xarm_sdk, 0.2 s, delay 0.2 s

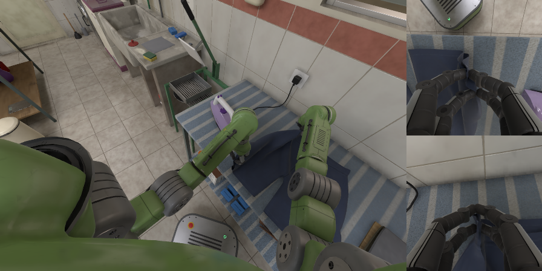R 724 -366 902, 53 -26 -81, -61 -78 -15, 0, tips 18 -2 146, 18 6 148, -18 15 145, -18 -2 146. L 441 -42 918, 4 -8 -100, 61 79 -4, 0, tips 18 -3 144, 18 -19 144, -18 -3 146, -18 11 146. Base. Camera 102 18 1547, 53 15 -83, 27 -96 0
right.set_servo_cartesian([724.4, -366.4, 901.6, -169.4, -34.7, -43.9])
right.set_gripper_position(0)
right.move_thumb(18.2, -2.3, 146.5)
right.move_index(18.4, 6.5, 147.9)
right.move_middle(-18.4, 14.9, 145.4)
right.move_ring(-18.4, -1.9, 145.8)
left.set_servo_cartesian([441.2, -42.3, 917.6, -177.7, 4.5, 142.6])
left.set_gripper_position(0)
left.move_thumb(18.2, -3.2, 144.1)
left.move_index(18.4, -19.0, 144.3)
left.move_middle(-18.4, -3.3, 145.9)
left.move_ring(-18.4, 10.9, 146.2)
base.move(0.0, 0.0, 0.0)

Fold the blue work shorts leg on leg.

right.set_servo_cartesian([707.6, -389.6, 922.2, -164.5, -34.7, -47.0])
right.move_thumb(18.3, 27.9, 124.5)
right.move_index(18.4, -38.3, 112.3)
right.move_middle(-18.4, -26.5, 119.1)
right.move_ring(-18.4, 36.1, 114.1)
left.set_servo_cartesian([421.1, -70.5, 952.7, -176.7, 6.4, 142.7])
left.move_thumb(18.3, -26.8, 126.5)
left.move_index(18.4, 18.5, 123.3)
left.move_middle(-18.4, 36.9, 113.6)
left.move_ring(-18.4, -31.2, 115.9)
